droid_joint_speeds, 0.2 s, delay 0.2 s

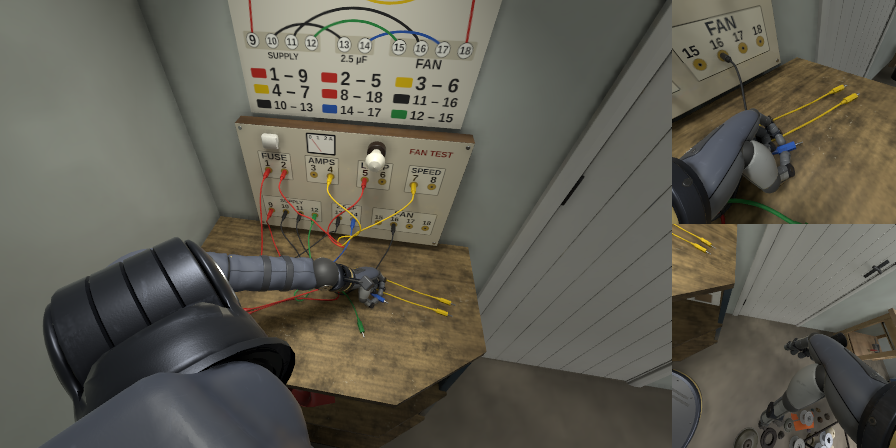R joints -9 4 -6 139 0 -101 1, 360 -193 160, -14 -6 -99, 98 10 -14, 96, tips 15 -12 123, 21 106 124, 4 106 125, -13 107 122, -28 104 102. L joints -3 51 -31 93 31 -21 59, 467 306 -3, 13 -45 -88, -96 -27 -1, 2, tips 18 -34 107, 19 -59 108, 7 -43 74, -10 -40 66, -21 -39 60. Torso joints 815. Base. Head 49 46. Camera 103 61 728, 46 53 -72, 76 -65 0

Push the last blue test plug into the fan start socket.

[-0.01, 0.00, 0.00, 0.01, 0.00, 0.00, 0.00, 0.00, 0.000, 0.000, 0.000, 0.000, 0.000, 0.000, 0.000, 0.000, 0.000, 0.000, 0.000, 0.000, 0.000, 0.000, 0.000, -0.06, 0.12, 0.11, 0.25, 0.01, -0.16, 0.08, 1.00, 0.000, 0.000, 0.000, 0.000, 0.000, 0.000, 0.000, 0.000, -0.012, 0.000, 0.000, -0.011, 0.004, -0.001, -0.006, 0.001, 0.000, 0.000, 0.00, 0.00, 0.00]
